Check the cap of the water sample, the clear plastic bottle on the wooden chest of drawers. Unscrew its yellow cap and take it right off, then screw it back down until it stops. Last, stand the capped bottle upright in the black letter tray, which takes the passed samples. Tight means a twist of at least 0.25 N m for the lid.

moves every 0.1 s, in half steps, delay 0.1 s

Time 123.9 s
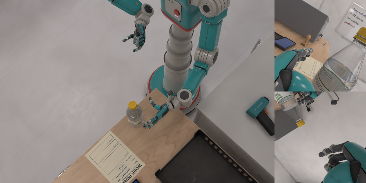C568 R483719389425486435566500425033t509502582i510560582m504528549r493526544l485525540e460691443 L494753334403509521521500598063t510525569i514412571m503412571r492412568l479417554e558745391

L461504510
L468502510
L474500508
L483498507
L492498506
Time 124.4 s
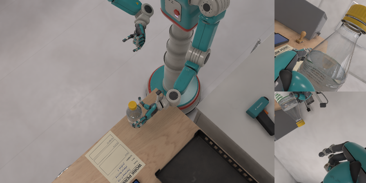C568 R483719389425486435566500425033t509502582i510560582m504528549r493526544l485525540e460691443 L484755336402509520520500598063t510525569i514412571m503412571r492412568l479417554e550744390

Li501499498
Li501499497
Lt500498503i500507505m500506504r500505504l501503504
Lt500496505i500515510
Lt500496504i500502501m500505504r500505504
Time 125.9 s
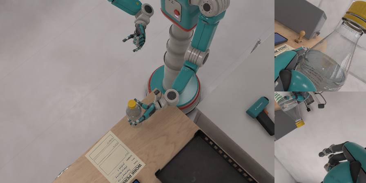C568 R483719389425486435566500425033t509502582i510560582m504528549r493526544l485525540e460691443 L483755336403509520520500598063t510514578i514415572m503430583r492428579l482424562e549743390

Lt500497502m500501501
hold
hold
Lt500494502m500499500
hold
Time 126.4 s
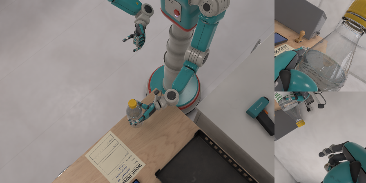C568 R483719389425486435566500425033t509502582i510560582m504528549r493526544l485525540e460691443 L483755336403509520521500598063t510511580i514415572m503431583r492428579l482423561e549743390

hold
hold
hold
hold
Lt500496501i500504502m500502500
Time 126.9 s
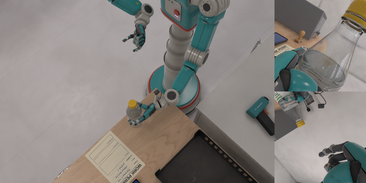C568 R483719389425486435566500425033t509502582i510560582m504528549r493526544l485525540e460691443 L483755336403509520521500598063t510505582i514415572m503430583r492427579l481423561e549743390

Lt501476501i499511506m500508501r500503501l500501501
Lt502458494i499519507m500514500r500505501
Lt503458490i499519506m500517500r500508502l500502502
Lt502465490i500513503m501519499r501510502l500503502
Li500509502m501519499
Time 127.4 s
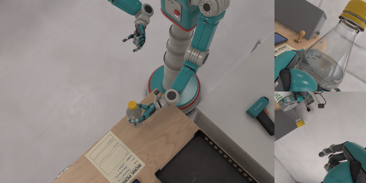C568 R483719389425486435566500425033t509502582i510560582m504528549r493526544l485525540e460691443 L483755336403509520521500598053t511492583i513428578m502431583r491428579l481424562e549743390

Lt501467490l500503502
Lm500519499r501509502l500503502
hold
hold
L500484514e518504495
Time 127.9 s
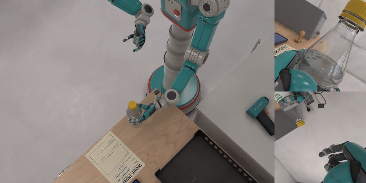C568 R483719389425486435566500425033t509502582i510560582m504528549r493526544l485525540e460691443 L483755336402509520520500598051t510492583i513429578m502432583r491429579l481427564e549743391

L501470526r501505502
L502464542
L502462557t501466490i501508503m502519500r502510502
L499476578500504500500r502512502l501501501
L499492595500506500500e524518549
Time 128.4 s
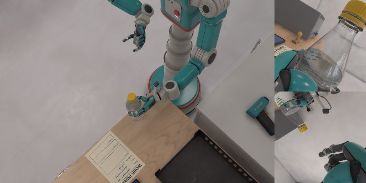C568 R483719389425486435566500425033t509502582i510560582m504528549r493526544l485525540e460691443 L483749343403509520520500598052t510492583i512429578m502432583r491429579l481428565e558746393

L499502602500506500500r501504502e525516551
L499506602500508500500
L499508599500508500500t501465490i501506502l500501500
L498506598500508500500r501511502l500499500
L498502590500508500500
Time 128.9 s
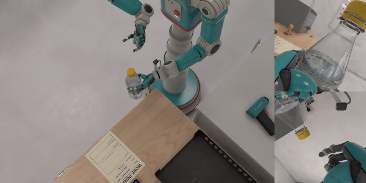C568 R483719389425486435566500425033t509502582i510560582m504528549r493526544l485525540e460691443 L482750369404509526526500597052t509493583i513429579m502433583r491429580l482427565e564750409

L500500582500506500500
L501500562498504501500r501504501l500499499
L502498542498504501500
L502498521
Lt503465490i500506501r501512502
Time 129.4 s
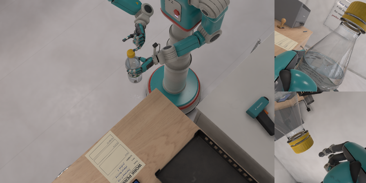C568 R483719389425486435566500425033t509502582i510560582m504528549r493526544l485525540e460691443 L482750388405509530530500595052t508493583i513429579m502433583r492429579l481425563e566749422

L501498502
hold
Lt504465490m501520499r501505502l500502502
hold
hold
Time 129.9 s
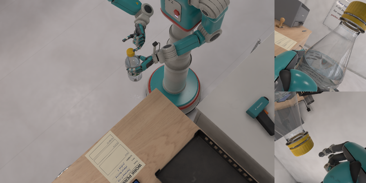C568 R483719389425486435566500425033t509502582i510560582m504528549r493526544l485525540e460691443 L482750389405509531531500595052t509493583i513429578m502433583r491429579l481425563e566749422

L504500499r501514502l500504503
Lt501465490l501506504
Lr501506502
L501498502t500464489r501504501l501502502
hold
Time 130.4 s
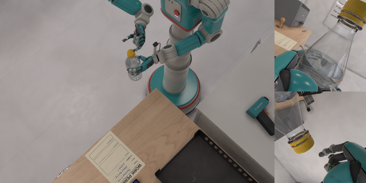C568 R483719389425486435566500425033t509502582i510560582m504528549r493526544l485525540e460691443 L482750388405509531531500595052t511493583i513429578m502433583r491430580l481429566e567749422

Lt499465490i502506502r501506501
R503506501
R505520497e498530501 L502498499497500499500
R507530493e498548504 L502498499496500501500l501501501
R506532494e499548506 L502498499
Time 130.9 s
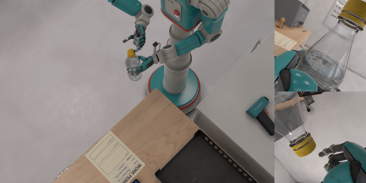C568 R483721388425486435566500425033t509502582i510560582m504528549r493526544l485525540e460693443 L482750388405509531531501595052t510493583i513429578m502433583r491430580l481427565e567749422

R503528498e498538508 L502498499497500502500
R499522498e498526508 Lt499464489i501505501r502506502l500503502
R499512498e499514506
R500506500e499506503
Re499504503 Lt500465490r501512502l500501501
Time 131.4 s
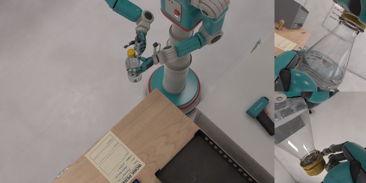C568 R484728387425486435566500425033t509502582i510560582m504528549r493526544l485525540e460702445 L482751388405509531531503595052t509493583i513430578m502433583r492430580l481427565e567749420

hold
Rt500506500i500494500 Lr501506502
hold
Rt500505500i500494500
Rt500505500i500494500 Lr501511502l500503502
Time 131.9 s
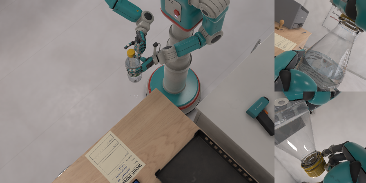C568 R483728387425486435566500425026t509506582i510555582m504528549r493526544l485525540e460703445 L482751388405509531531503595052t509493583i513429578m502433583r491429580l481426564e567749420

Ri500495500
Rt500504500i501500500 Lm502520499r501507502
Rt500504500i500501500
Rt500504500 Lt501464490i501504501l500499499
Rt500504500 Lr501510502
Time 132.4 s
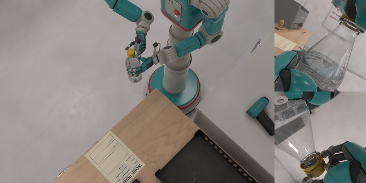C568 R483728387425486435566500425019t510512582i510552583m504528549r493526544l485525540e460703445 L482751388405509531531503595052t508493583i513430578m502433583r491429580l481427565e567749420

Rt500504500
Rt501509498i501490499r500500499l501500499
Rt503525490i504473491m500500498r500500498l501500498 Lt502465490m501521499r501512502
Rt506537478i507462479 Li501504501m501520499r501511502l501502502
Rt506539474i508461476m500500498r500500498 Lr501506502
